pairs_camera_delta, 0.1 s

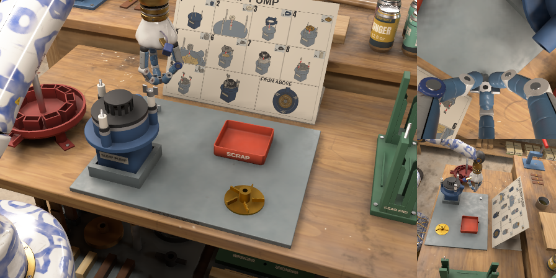R -113 -141 1109, -1 79 61, -99 -11 13, 11, tips 0 -14 145, 10 6 144, -13 7 145. Base. Camera 1530, 1 -79 -62

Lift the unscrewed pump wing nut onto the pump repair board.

position x=-1 y=+41 z=+33 rotation rx=+0.7 ry=+1.7 rz=+1.1 grip=-11 thumb thumb_x=+0 thumb_y=+7 thumb_z=-3 index index_x=-10 index_y=-5 index_z=-6 middle middle_x=+11 middle_y=-7 middle_z=-7
